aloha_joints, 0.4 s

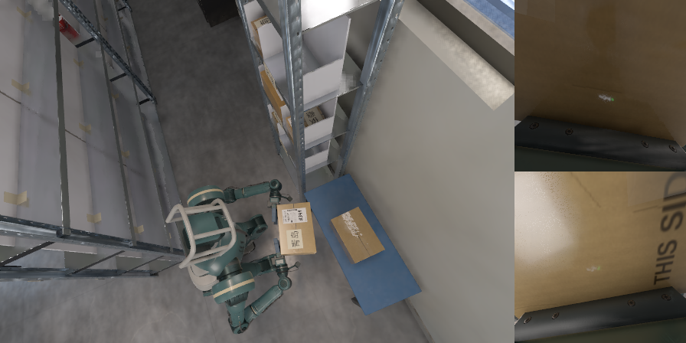R joints -25 23 -3 125 106 -63 8, 278 -71 240, 20 98 0, -1 1 -100, 80. L joints 8 14 -14 98 108 -99 14, 312 34 240, -42 -91 0, 1 -1 100, 78. Torso joints 165. Base. Camera 362 -276 1619, -2 42 -91, 91 -36 -19
[0.145, 0.247, -0.250, 1.719, 1.880, -1.719, 0.239, 0.71, -0.445, 0.409, -0.057, 2.188, 1.859, -1.093, 0.134, 0.73, 0.165, 0.000, 0.000, 0.000]

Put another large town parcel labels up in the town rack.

[0.160, 0.229, -0.285, 1.718, 1.873, -1.731, 0.233, 0.71, -0.402, 0.411, -0.098, 2.183, 1.839, -1.104, 0.146, 0.73, 0.165, -0.029, 0.047, -0.002]
